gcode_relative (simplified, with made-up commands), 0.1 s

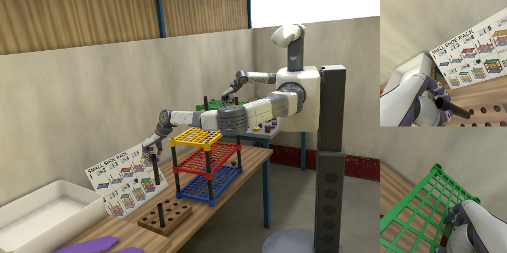R 481 -450 353, 0 0 -100, 96 -28 0, 32, tips 15 13 124, 16 76 125, 6 45 62, -10 43 56, -22 42 51. L 651 375 324, 0 0 -100, -100 -6 0, 14, tips 15 -32 124, 24 -60 126, 7 -61 125, -10 -40 58, -21 -40 52. Base. Camera 50 1474 848, 33 -89 -30, -94 -32 -10

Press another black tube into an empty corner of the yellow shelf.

T1 G91 G1 X0.0 Y0.0 Z0.0 A0.0 B0.0 C0.0 S17.2
T2 G91 G1 X-1.0 Y-14.3 Z20.1 A0.3 B-0.2 C-3.5 S0.0
